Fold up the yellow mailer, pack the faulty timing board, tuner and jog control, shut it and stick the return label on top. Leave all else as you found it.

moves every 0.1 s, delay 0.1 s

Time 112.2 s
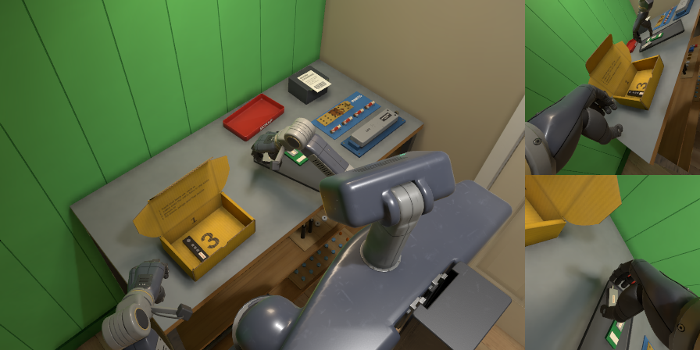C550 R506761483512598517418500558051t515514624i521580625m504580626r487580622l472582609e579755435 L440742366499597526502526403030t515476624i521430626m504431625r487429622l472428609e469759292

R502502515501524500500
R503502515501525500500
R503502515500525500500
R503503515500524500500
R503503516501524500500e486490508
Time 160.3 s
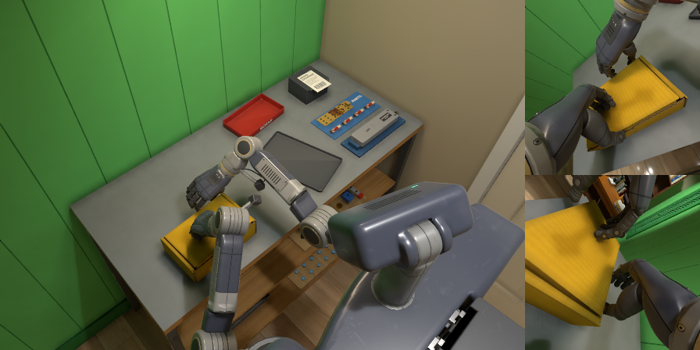C550 R456769447466593515430486430041t515519625i521575625m504575626r487576622l473577609e541747410 L467763411505600495570493429053t515489625i521421625m504419625r487422621l472423609e472754332

Ri501500501 L500504500491500490500t500501500r500499500
L500504499493500493500
L501502499m500499501
hold
Li500501500m500500501
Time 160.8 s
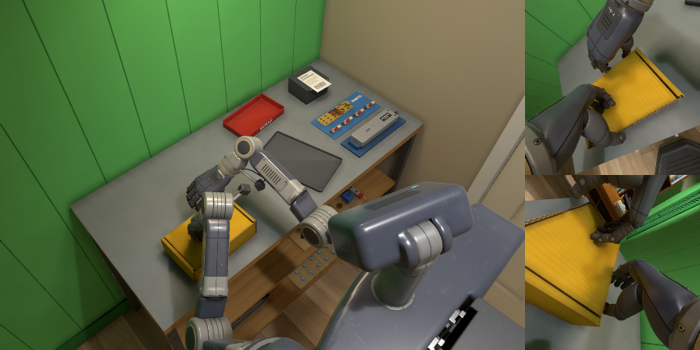C550 R456769447466593515430486430041t515519625i521575626m504575626r487576622l473577609e541747410 L467763411518597482568474431057t515490625i521419625m504417624r487421621l472421609e470749337

Ri500501500
R500494504500501500500 L501497498
R499485512499503502500 L500488497499501500500t500498500i500499501m500501501r500497500l500495500
R504478519498510505500 L496482495501504500500t500496500i500501501
R513476523496518509500 L493483491502507500500t500491499i500505500m500502499r500499500l500498500
R519476526495522511500 L489487487502510500500t500499500i500501500m500501500
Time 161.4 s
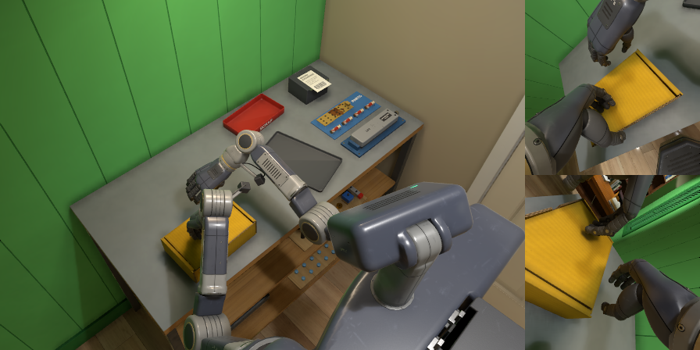C550 R457763453463591516424480438042t515519625i521576626m504575626r487576622l473577609e542747411 L466758410518597481565474428053t515487625i521420626m504418625r487418621l472417610e468748337

R521477530495523511500i500499500m500499500r500499500 L485490484502513500500t500495500i500503500m500503500r500503500l500502500
R521481535496520510500 L482494482503515500500t500501500i500499500m500503500
R523487540496517509500t500501500i500498500l500499500 L480497481503516500500t500499500i500501500m500501500r500501500
R524492543497513507500i500499500 L480498480503516500500t500498500i500502500m500501500r500502500l500502500
R524494544498510505500t500501500i500499500m500499500r500499500e503490514 L481498480503517501500t499500500i500501500r500501500l501500500
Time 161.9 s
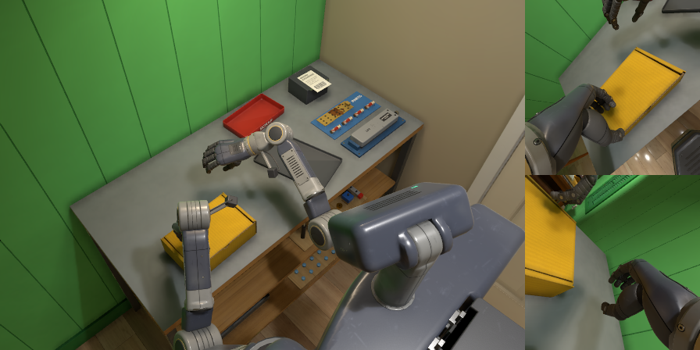C550 R469753472454585524413461471040t515519625i521574625m504574626r487575622l473577609e548751411 L457755401513598482544478413047t515484624i521423625m504421625r487421621l472419610e463750328

R524495545498509504500l500499500e502487517 L481498480503517501500t500498500i500501500r500503500l500503500
R523496545499509504500t500502500i500499500m500499500r500499500l500499500 L480499480503517500500t500491499i500505500m500503500r500504500l500504500
R524497545499509504500l500499500 L480499480503516500500t500497500i500503500m500505500l500503500
R524496544498508504500i500499500m500499500r500499500l500499500 L480498480503516500500t500494500i500504500m500502500r500504500l500503500
R524496544498508504500i500499500l500499500 L480498481503517500500t500502500i500501500m500501500r500501500l500499500
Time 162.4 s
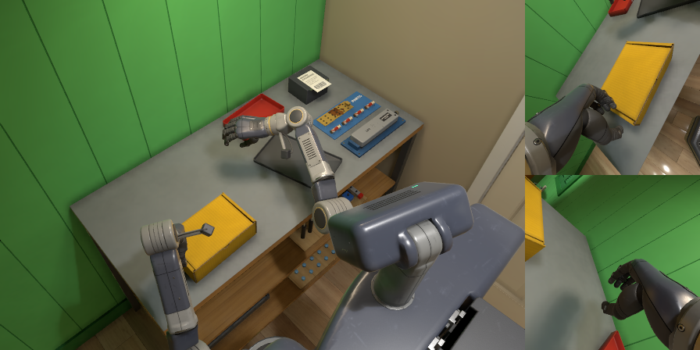C550 R481751498451582529413453488037t515521625i521573625m504573626r487574622l473576609e551743422 L445754391507599485515484402037t515478624i521427625m504425625r487426621l472423610e460752319

R523495544499509504500t500501500i500498500m500498500r500498500l500498500 L480498481503517500500t500498500i500502500m500501500r500503500l500503500
R524496544499509504500i500499500 L480499481503517500500t500493498i500505499m500503499
R524496544498509504500t500502500i500499500 L480499481503517500500t500498500i500503500m500505500r500503500l500503500
R521496539499508504500t500501500 L482499483503515501500l500503500
R517496533499506503500 L485498486503512501500t500503501i500499501m500499501
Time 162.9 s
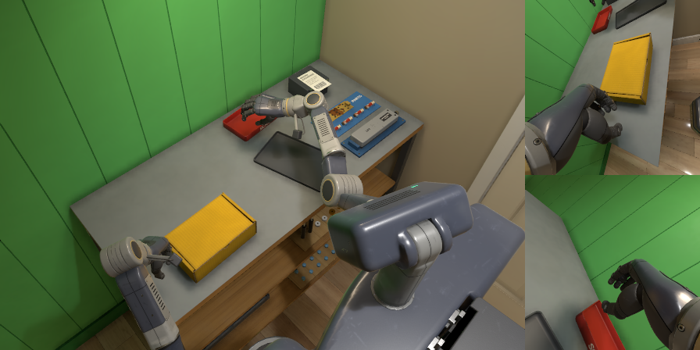C550 R494749522450580534416446503034t515522625i521571625m504571626r487572622l473574609e558730434 L434754381503599489483490402029t515474624i521432625m504429625r487430621l472427610e456750313

R515497528499506502500 L487498487502511500500t500496500i500503500m500499500
R514497522500505502500t500501500i500499500m500499500r500499500l500499500 L486499486502512500500t500500501i500501500m500501500r500502500l500502500e489490490
R508499510500503501500 L483499484502514500500t500493499i500504499m500504499e485486485
L485498486502512500500t500501500i501500500m500503500e487487488
L492499492t500501500i500499500m500503500
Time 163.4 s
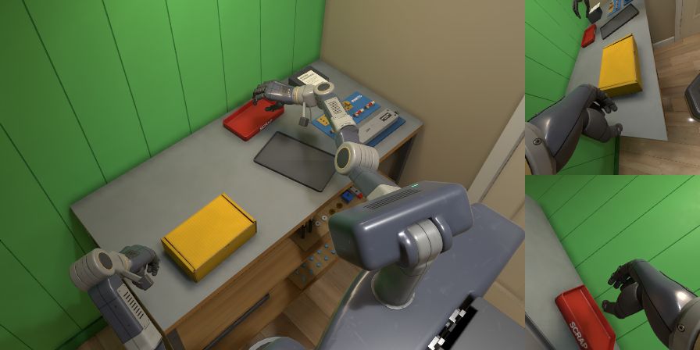C550 R501748535450578537419443510032t515523625i521570625m504570626r487571622l473573609e564716441 L425753374500600493460494408024t515472624i521434625m504431625r487432621l472430610e450745307

R500499497
hold
hold
hold
B500499500
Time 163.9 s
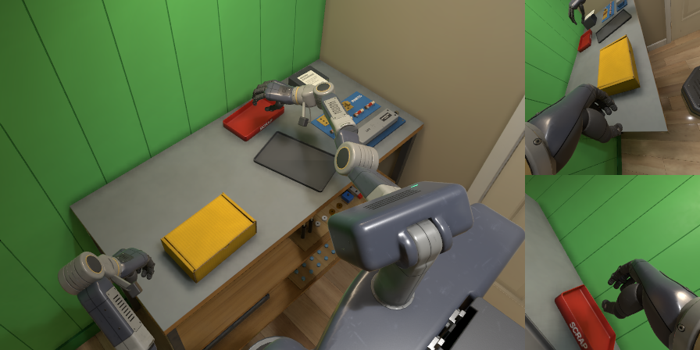C550 R500748534450578537418443510032t515523625i521570625m504570626r487571622l473573609e564716441 L424753374500600494458494409026t515474624i521432625m504433625r487432621l472430610e450744307

B501493500
L501500499 B503481500
B506467500
B508455500
B510447500
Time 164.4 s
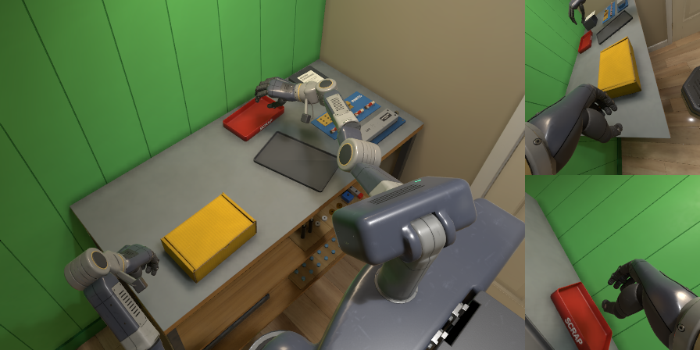C550 R505747541450578537418443510032t515523625i521570625m504570626r487571622l473573609e572716452 L429753381501600494458495409026t515474624i521432625m504433625r487432621l472430610e457744318

B511442500
B511440501
B510443501
B509449500
B507457499
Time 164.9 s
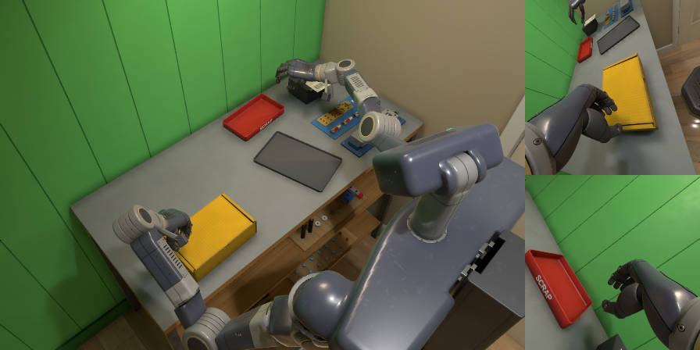C550 R522748566450578537418443510032t515523625i521570625m504570626r487571622l473573609e586716473 L447753405500600494458494409026t515474624i521432625m504433625r487432621l472430610e472744338

B505468500
B503482500
hold
hold
hold
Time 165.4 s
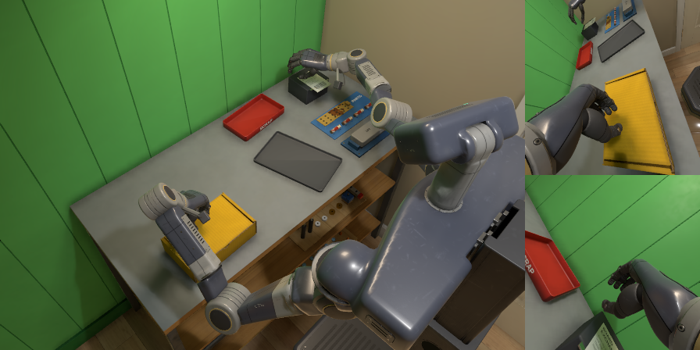C550 R532748579450578537418443510032t515523625i521570625m504570626r487571622l473573609e595717485 L456753417500600494458494409026t515474624i521432625m504433625r487432621l472430610e481744350

hold
hold
hold
hold
hold
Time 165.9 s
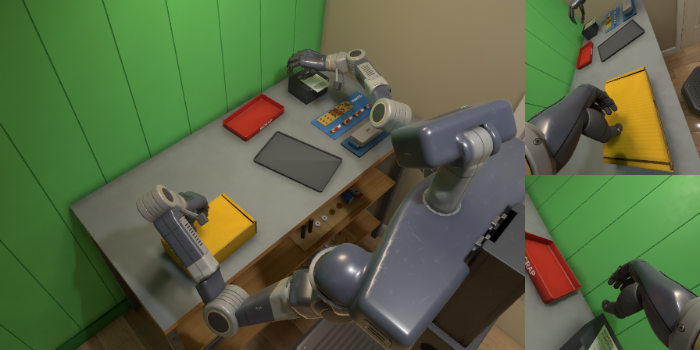C550 R532748578450578537418443510032t515523625i521570625m504570626r487571622l473573609e595716485 L456753417500600494458494409026t515474624i521432625m504433625r487432621l472430610e481744350

hold
hold
R509500497499503502500t500501500i500499500m500499500r500499500l500499500 L499499498500501500500t500499500r500503500l500503500
R516501495498507503500 L497499496501502500500t501493498i500503499m500501499e496496496
R519502493498508504500t500501500l500499500 L496499494501503500500t500497500i500503500m500503500e495494494
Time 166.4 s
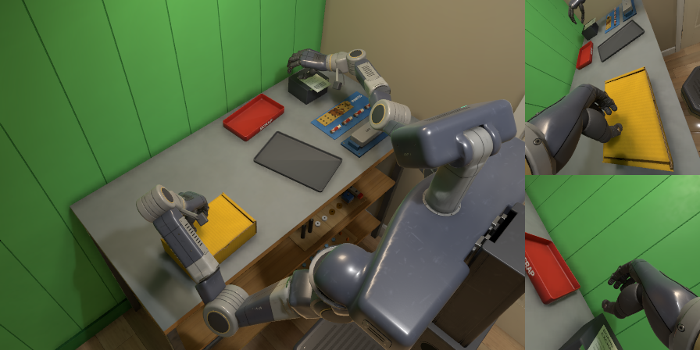C550 R534748578450578538420442514031t515524625i521570625m504570626r487570622l473572609e593725481 L455753417500600494457494410025t515473624i521433625m504433625r487434621l472432610e480744350

R519501494499508504500 L495499494501503500500t500494499i500503500m500501500e495494494
R521501495499509505500 L495500494500503500500t501486496i500507498m500503499e495494495
R529503493497513507500 L493500492501505500500t500499500i500501500m500500501e493492492
R540504492496518509500 L490499490501506500500t500495499i500503499m500502500e491488489
R545505491495520509500 L489498488501507500500t499506502i500497501m500499501e490486488
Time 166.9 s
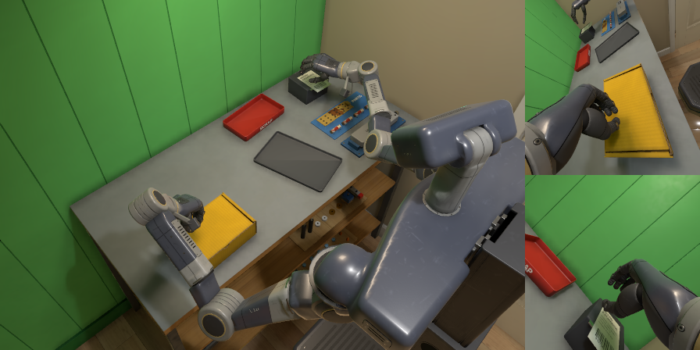C550 R544749575450575543429436529030t515524625i521569625m504569625r487570622l473572609e592740473 L452753414500600495452496413009t516461622i521439624m504436624r487435621l472433610e478741346

R544506491496519510500 L489498488502507500500t499507502m500500501e491486489
R537514494497516509500 L489499488502507500500m500500501e493489493
R527524497497513506500 L489499489501507500500e494489496
R512530501498507503500 L489499489501507500500m500500499e493487495
R501530503 L489499489501506501500e493487493
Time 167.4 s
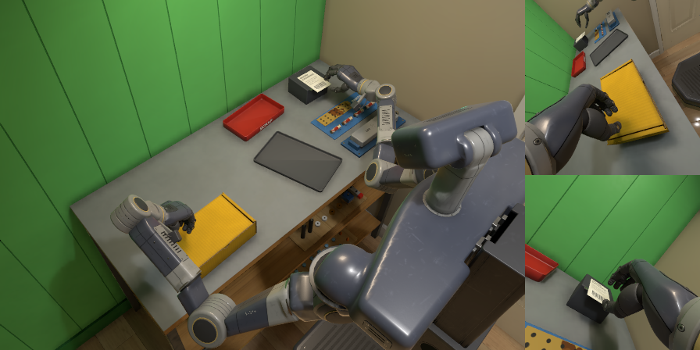C550 R566758572455571554454429554030t515524625i521569625m504569625r487570622l473572609e594756458 L445752408499600498439498420019t514470624i521436625m504436626r487435621l472433610e473733340

R499519502 L493499493501504501500e496492496
Le498496500
hold
hold
L501500499
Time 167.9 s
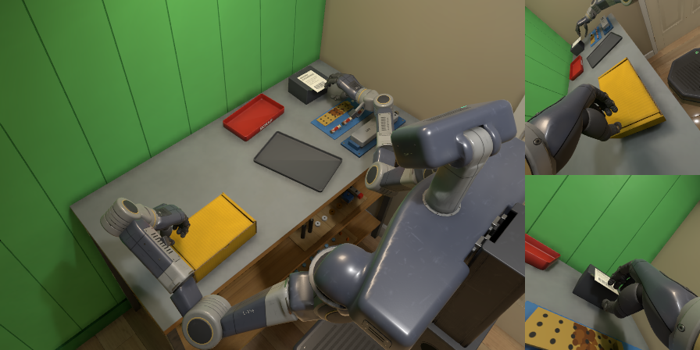C550 R565765573455571554455429554030t515524625i521569625m504569625r487570622l473572609e594756458 L442752406499600499436498423019t514470624i521436625m504436625r487435621l472433610e472731339

hold
R496500504t500503500i500499500m500499500r500498500l500498500
R490500511t500508498i500496499m500498499
R486500516t500506500i500495500m500495500r500494500l500495500
R485500518t500504500i500496500m500495500l500495500
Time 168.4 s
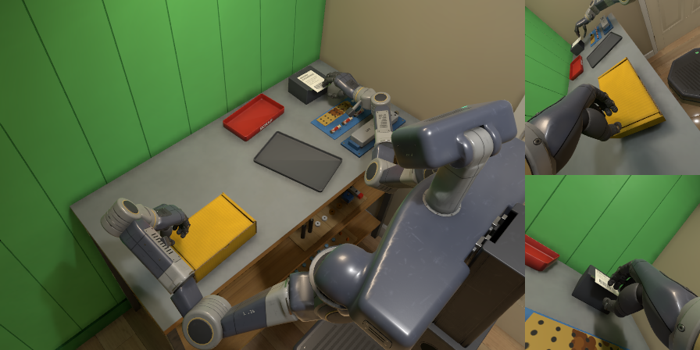C550 R561765577454571554454429554021t515530624i521566625m504567625r487567622l472569609e593753461 L442753405499600499436498423019t514470624i521436625m504436625r487435621l472433610e472731339

R489500514i500497500m500496500r500494500l500495500
Rt500503500i500495500m500495500r500494500l500495500
R500499500t500504500m500495500r500494500l500495500
Ri500496500m500495500r500494500l500495500
Rt500504500i500495500m500495500r500494500l500495500
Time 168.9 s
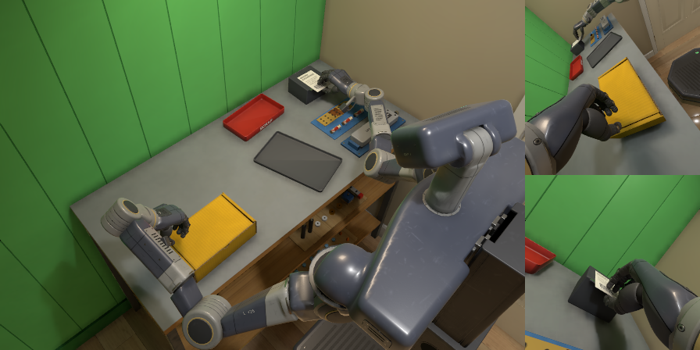C550 R558766581455571554454429554011t515534624i521560625m504560625r487558622l472562609e593749465 L442752406499600499436498423019t514470624i521436625m504436625r487435621l472433610e472731339

Rt500504500i500495500m500495500r500494500l500495500
Rt499500500i500495500m500500499l500495500
Ri500496500m500500499l500495500
Rt500506498i500498499m500498499r500498499
Rt501513496i500497498m500496499r500497499
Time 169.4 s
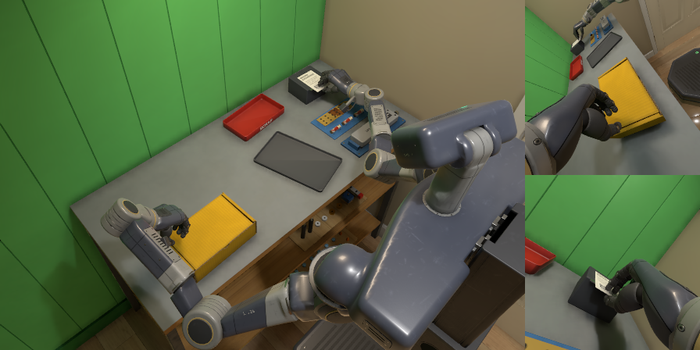C550 R558765581455571554454429554007t515534625i521555626m504557625r487553622l472553609e593749465 L442753405499600499436498423019t514470624i521436625m504436625r487435621l472433610e472731339

Rt502516495i499495497m500495499
R501498499r501496498
R502494498t502510497i499494498m501495498r501494498
R503487497t502507498m501494497r501494497
R504478495i500493498
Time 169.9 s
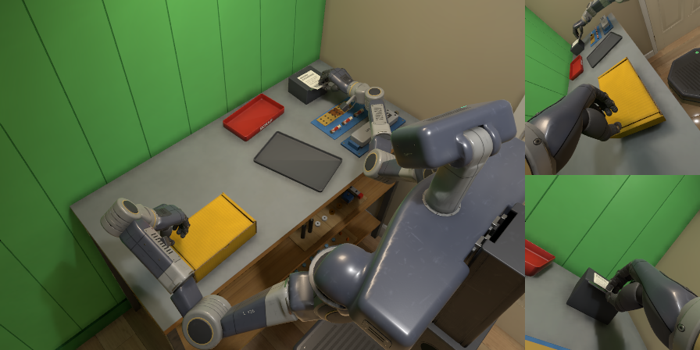C550 R559763581454571554454429554000t515542623i520555625m504555625r487551622l472553609e592750465 L442753406499600499436498423019t514470624i521436625m504436625r487435621l472433610e472731339

R506470493t501506498r501497499
R505466493m500498499r500500501
R504462492500499500500r500501501l500499500
R503455488500498500500t500507498
R496460479500495500500
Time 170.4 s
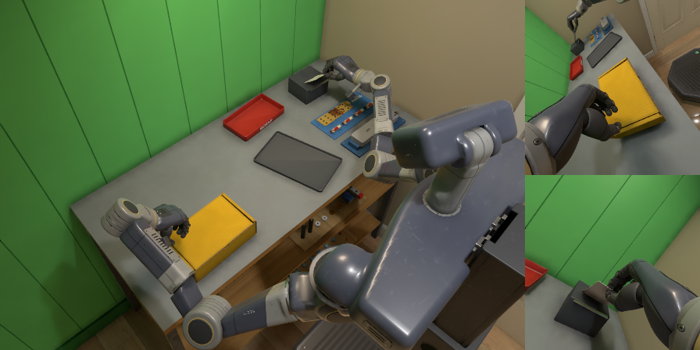C550 R561744577454571554454429553000t516542623i521553625m504553624r488549621l472552609e592749465 L442753406499600499436498423019t514470624i521436625m504436625r487435621l472433610e472731339

R485476466500491501500r500499500
R477491457500488500500
R474498455500487500500
R473500456500486500500
R472501456500486500500
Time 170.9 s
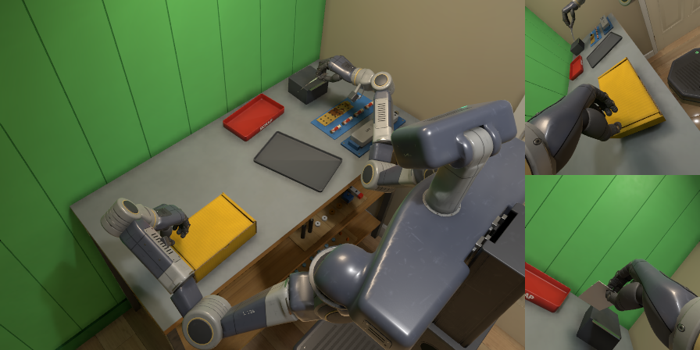C550 R550737557445571545445429544000t516542623i521553625m504553624r488548621l472552609e590754459 L442753405499600499436498423019t514470624i521436625m504436625r487435621l472433610e472731339

R472501456500486501500e495509484
R473501456499486501500
R473500456499486500500
R472500456500486500500
R472500457500486500500
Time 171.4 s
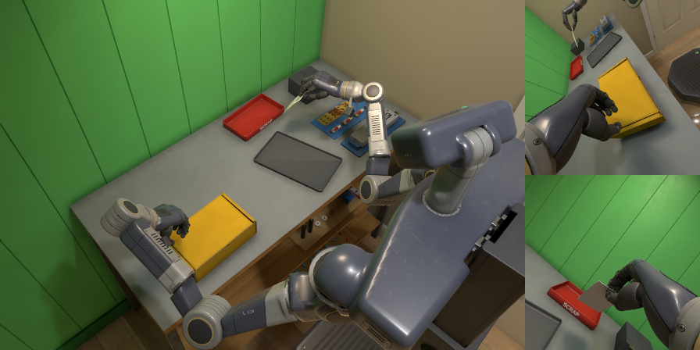C550 R532738531435571527435429527000t516542623i521553625m504553624r488548621l472552609e589760448 L442753405499600499436498423019t514470624i521436625m504436625r487435621l472433610e472731339

R473501457500486500500
R473501457500487501500
R473500456500487501500t500506498i500493498m500496499
R472500456500486500500
R472500457500486500500
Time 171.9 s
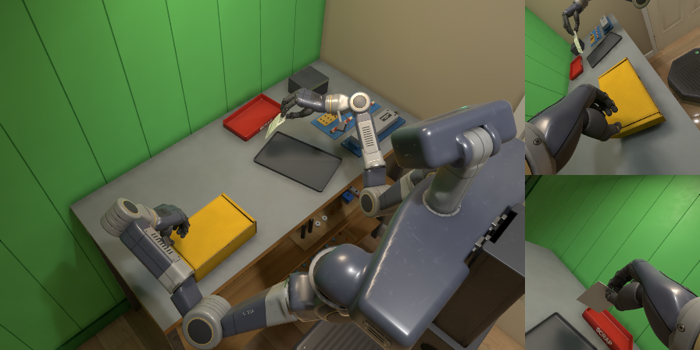C550 R516738507430571510430429510000t516541623i521553625m504553625r488548621l472552609e588763441 L442753405499600499436498423019t514470624i521436625m504436625r487435621l472433610e472731339

R472501456499486500500t500508497r500499500l500499500
R473501456499487500500
R473500457500487500500
R472499457500486500500
R472500457500486500500e489497494
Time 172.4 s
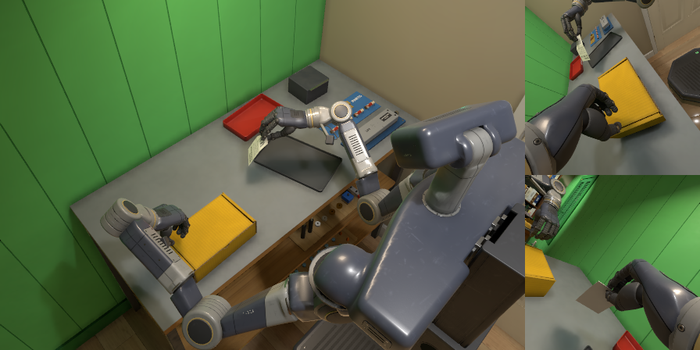C550 R500739483430571492429430492000t516541623i521553625m504553625r488547621l472551609e586764437 L442753405499600499436498423019t514470624i521436625m504436625r487435621l472433610e472731339

R472501457500487501500e488497493
R472500457500487501500
R472500456500487500500
R472500457500487500500
R472500457500486500500
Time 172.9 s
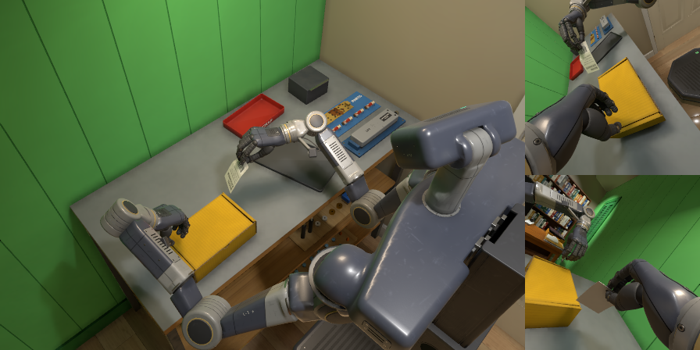C550 R484740458434571475434430475000t516541623i521553625m504553625r488547621l472551609e579761434 L442753405499600499436498423019t514470624i521436625m504436625r487435621l472433610e472731339

R472500457500486501500
R472500457500487501500
R472500456500487500500
R472500456500487500500
R472500457500487501500
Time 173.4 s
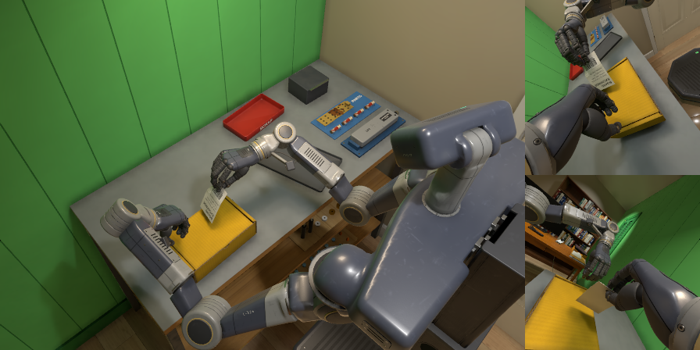C550 R467740434443571459442430458000t516541623i521553625m504553625r488547621l472551609e569755433 L442753405499600499436498423019t514470624i521436625m504436625r487435621l472433610e472731339

R472500457500487501500
R479499467500490500500
R492499484
hold
hold
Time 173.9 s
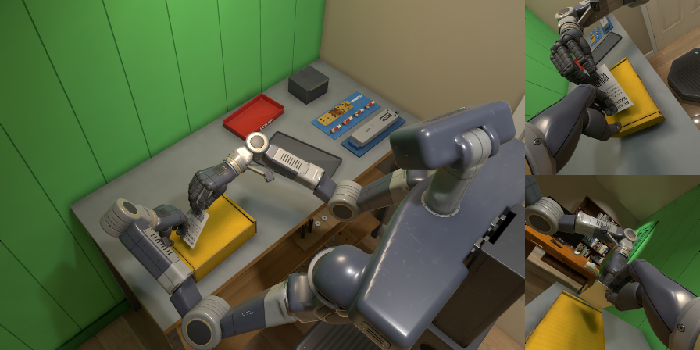C550 R458740420449571451449430451000t516541623i521553625m504553625r488547621l472551609e561749432 L442753405499600499436498423019t514470624i521436625m504436625r487435621l472433610e472731339

R502499501t501507498i499493497m500496498
hold
hold
hold
R502499501
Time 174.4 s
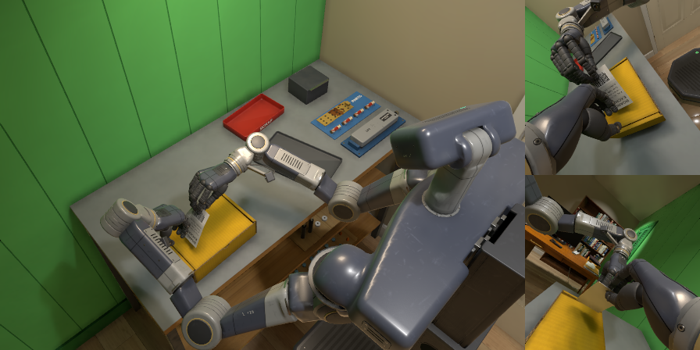C550 R458740420449571451449430451000t516541624i521552625m504552624r488547621l472551609e562749432 L442753405499600499436498423019t514470624i521436625m504436625r487435621l472433610e472731339

hold
hold
hold
R502509500
R503518501
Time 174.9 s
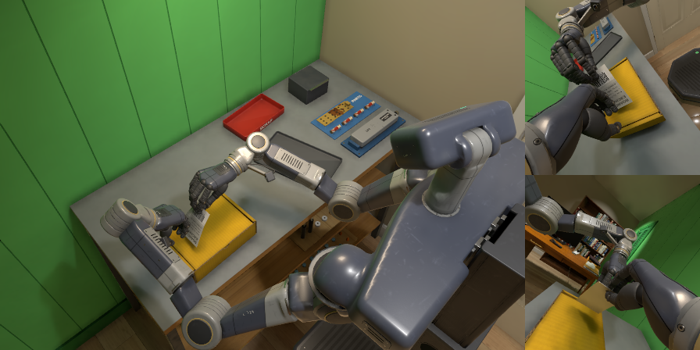C550 R459742421449571451449430451000t516541624i521552625m504552624r488547621l472551609e562749432 L442753405499600499436498423019t514470624i521436625m504436625r487435621l472433610e472731339

R507519505
R512515510 L502499501
R514515512 L506502504
R514517512 L511505508
R512519510500499500500 L513506510
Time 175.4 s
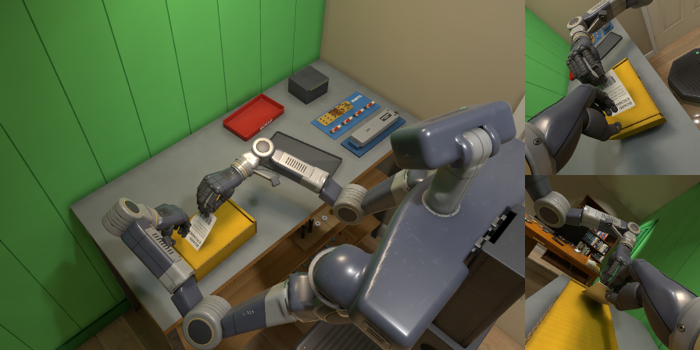C550 R464752425449571451449429451000t516541624i521552625m504552624r488547621l472551609e567753432 L444754407499600499436498423019t514470624i521436625m504436625r487435621l472433610e472733339

R510520509 L513506510
R508519507 L512506509
R506517504 L512506509
R504513502 L512506510
R503509502 L512507510
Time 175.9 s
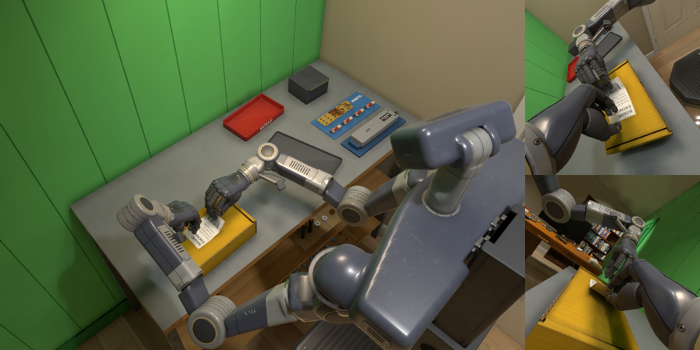C550 R467761429449571451449429451000t516541624i521552625m504552624r488548621l472551609e570756433 L450758412499600499436498423019t514470624i521436625m504436625r487435621l472433610e475736341

R502506501 L512512509
Rt499508497r500498499l500499500 L510517508
L506516506
R501500499 L503512502
L502509501
